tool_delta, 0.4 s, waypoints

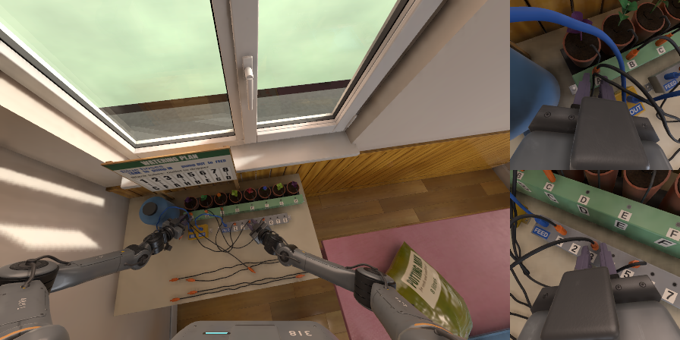R -18 957 106, -48 73 49, 72 0 69, 20. L -362 931 133, 30 74 61, 90 0 -44, 20. Base. Head 0 66. Camera 1017, 0 91 41, 100 0 0

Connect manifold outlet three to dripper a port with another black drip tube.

R522500441499487503500 L419501399496491516500 B500500500
